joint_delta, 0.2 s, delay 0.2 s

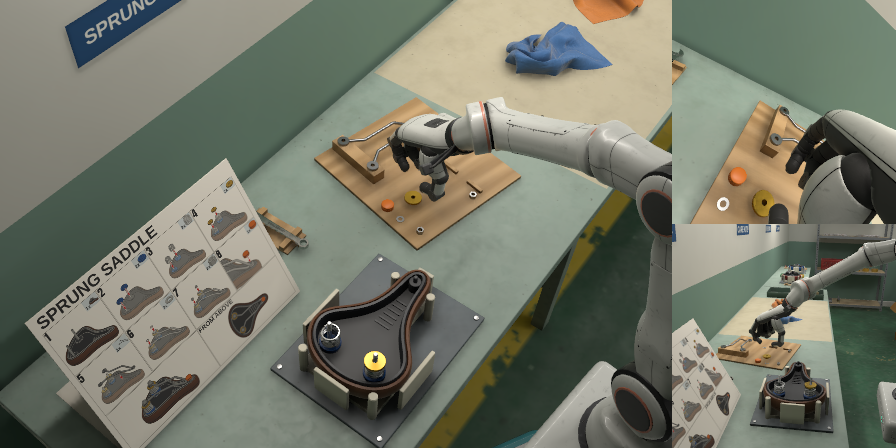R joints 16 10 112 2 22 -16, 656 -137 65, 4 0 -100, 98 -22 4, 26, tips 23 34 154, 23 100 156, 9 62 105, -14 57 93, -30 55 84. Torso joints 371. Base. Camera 10 748 1256, 44 -45 -77, -72 -70 -1

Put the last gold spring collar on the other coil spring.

R498502503490492517500t500500500i500500500m500500500r500500500l500500500 B500500500
